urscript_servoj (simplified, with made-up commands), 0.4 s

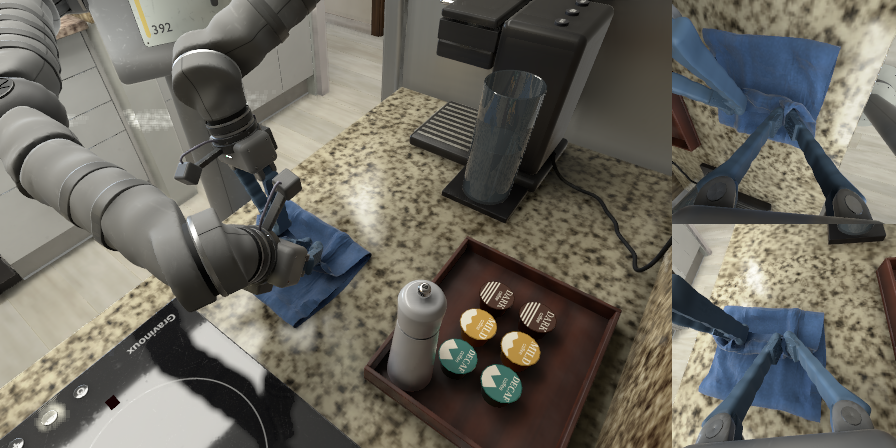R joints 80 7 -85 40 -90 110 -133, 586 40 37, -44 55 -71, 78 63 0, 2. L joints 113 8 -121 102 116 -80 44, 507 16 34, 23 16 -96, -90 -33 -27, 2. Camera 987 -74 521, -65 26 -72, 41 91 -4
right: servoj([1.4014, 0.1184, -1.4849, 0.7003, -1.5694, 1.9207, -2.3195])
right: rq_move(252)
left: servoj([1.9707, 0.1309, -2.1192, 1.7858, 2.0323, -1.4014, 0.7602])
left: rq_move(251)

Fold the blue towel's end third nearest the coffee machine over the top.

right: servoj([1.4041, 0.1199, -1.4842, 0.7036, -1.5691, 1.9220, -2.3170])
right: rq_move(202)
left: servoj([1.9742, 0.1319, -2.1174, 1.7864, 2.0368, -1.4036, 0.7588])
left: rq_move(202)
